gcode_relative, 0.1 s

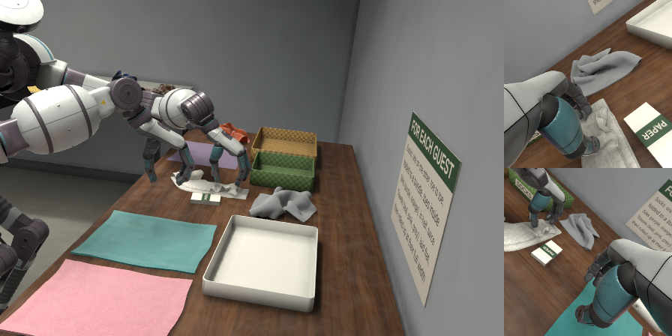R 791 -261 931, 0 -1 -100, 95 31 0, 49, tips 21 23 153, 30 93 154, 6 93 154. L 920 0 848, 2 0 -100, -100 0 -2, 46, tips 21 -25 153, 30 -91 155, 6 -91 154. Base. Camera 1146 -1434 1402, -10 94 -33, 99 14 9

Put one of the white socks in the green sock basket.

T1 G91 G1 X-0.3 Y-0.4 Z0.0 A0.0 B0.0 C0.0 S49.4
T2 G91 G1 X0.0 Y0.0 Z-5.0
